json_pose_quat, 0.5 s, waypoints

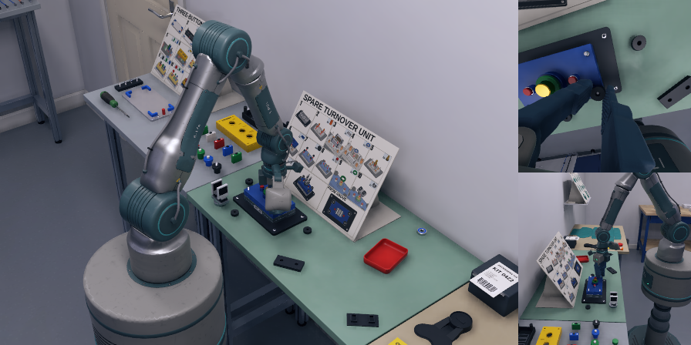R 457 1 928, -1 1 -100, -68 -73 0, 21. Base. Camera -745 -1081 2218, 59 56 -58, 68 -74 -2
{"arm": {"position": [0.457, 0.001, 0.928], "rotation": [0.002, -0.930, 0.368, 0.005], "gripper": 0.021}, "base": [0.000, 0.000, 0.000]}

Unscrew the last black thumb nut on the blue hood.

{"arm": {"position": [0.462, -0.002, 0.927], "rotation": [-0.001, -0.994, 0.109, 0.002], "gripper": 0.000}}
